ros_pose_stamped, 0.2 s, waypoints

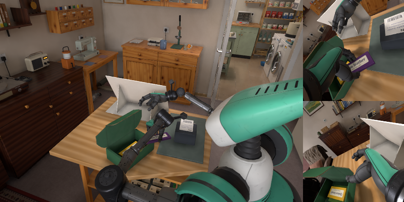R 656 -167 192, 6 90 -44, 100 -7 -1, 63, tips 15 8 125, 24 86 125, 6 86 125, -10 40 66, -22 39 59. L 475 -78 129, 2 -3 -100, -89 45 -4, 44, tips 15 -17 124, 23 -76 126, 6 -78 126, -10 -43 56, -22 -42 51. Base. Camera -40 539 791, 59 -64 -49, -72 -69 3
right_pose: {position: {x: 0.6561, y: -0.1673, z: 0.1919}, orientation: {x: -0.621, y: -0.578, z: -0.385, w: 0.365}}
right_gripper: {position: 0.0634}
right_thumb: {thumb_x: 0.0153, thumb_y: 0.0075, thumb_z: 0.1246}
right_index: {index_x: 0.0237, index_y: 0.0860, index_z: 0.1252}
right_middle: {middle_x: 0.0063, middle_y: 0.0859, middle_z: 0.1254}
right_ring: {ring_x: -0.0096, ring_y: 0.0402, ring_z: 0.0662}
right_little: {little_x: -0.0217, little_y: 0.0394, little_z: 0.0592}
left_pose: {position: {x: 0.4754, y: -0.0778, z: 0.1295}, orientation: {x: -0.526, y: 0.851, z: -0.020, w: 0.001}}
left_gripper: {position: 0.0444}
left_thumb: {thumb_x: 0.0154, thumb_y: -0.0175, thumb_z: 0.1241}
left_index: {index_x: 0.0235, index_y: -0.0756, index_z: 0.1256}
left_middle: {middle_x: 0.0064, middle_y: -0.0782, middle_z: 0.1256}
left_ring: {ring_x: -0.0099, ring_y: -0.0431, ring_z: 0.0558}
left_little: {little_x: -0.0216, little_y: -0.0415, little_z: 0.0509}
base: {forward: 0.0000, left: 0.0000, turn_left: 0.000}

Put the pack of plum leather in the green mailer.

right_pose: {position: {x: 0.6561, y: -0.1671, z: 0.1920}, orientation: {x: -0.620, y: -0.579, z: -0.384, w: 0.366}}
right_gripper: {position: 0.0632}
right_thumb: {thumb_x: 0.0153, thumb_y: 0.0073, thumb_z: 0.1245}
right_middle: {middle_x: 0.0063, middle_y: 0.0862, middle_z: 0.1252}
right_ring: {ring_x: -0.0095, ring_y: 0.0402, ring_z: 0.0662}
right_little: {little_x: -0.0216, little_y: 0.0395, little_z: 0.0588}
left_pose: {position: {x: 0.5337, y: -0.0085, z: 0.1295}, orientation: {x: -0.694, y: 0.720, z: -0.005, w: 0.002}}
left_gripper: {position: 0.0297}
left_thumb: {thumb_x: 0.0167, thumb_y: -0.0363, thumb_z: 0.1204}
left_index: {index_x: 0.0225, index_y: -0.0656, index_z: 0.1240}
left_middle: {middle_x: 0.0063, middle_y: -0.0668, middle_z: 0.1223}
left_ring: {ring_x: -0.0100, ring_y: -0.0433, ring_z: 0.0556}
left_little: {little_x: -0.0209, little_y: -0.0407, little_z: 0.0516}
base: {forward: -0.0003, left: -0.0002, turn_left: 0.000}
